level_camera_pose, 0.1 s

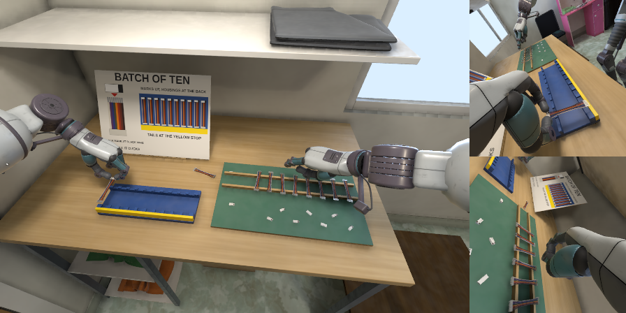R 241 538 454, 10 90 41, -80 -17 57, 0, tips 44 96 117, 40 136 150, 7 50 80. L -385 570 460, 6 99 -14, -100 6 5, 3, tips 24 -41 133, 27 -72 136, 9 -55 79. Base. Head 0 46. Camera 629, 0 72 70, 100 0 0
R560634364510590541420483557000t500500500i500500500m500500500 L404642365506599486400506505003t500500500i500500500m500500500 B500500500 E500500

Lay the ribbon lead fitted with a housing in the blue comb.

Ri500501500 L404644365503599485400504504000t501494498i501506497
